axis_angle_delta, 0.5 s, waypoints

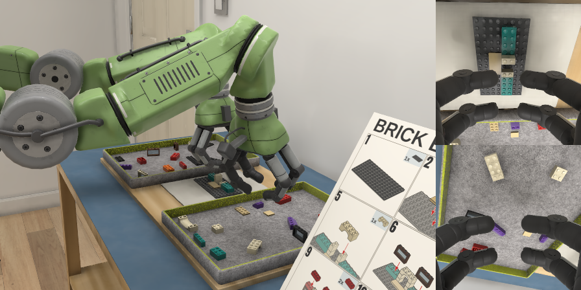R 524 -229 101, 22 11 -97, -42 91 1, 24, tips 18 -20 131, 18 20 130, -18 20 130, -18 -20 131. L 561 -5 66, 5 -13 -99, 100 1 5, 19, tips 19 18 131, 18 -17 130, -18 -17 130, -18 17 131. Base. Camera 113 -865 425, 43 85 -31, 89 -45 1

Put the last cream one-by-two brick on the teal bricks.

right position: 0.0 0.0 0.0; gripper: 2.4; thumb: 0.0 0.0 -0.1; index: 0.0 0.1 0.0; middle: 0.0 0.0 0.0; ring: 0.0 0.0 0.0
left position: 0.6 2.0 0.5; rotation: -0.24 -0.20 0.95 8.1; gripper: 4.1; thumb: 0.0 1.3 0.0; index: 0.0 -1.4 0.0; middle: 0.0 -1.4 0.0; ring: 0.0 1.4 0.0
base: 0.0 0.0 0.0
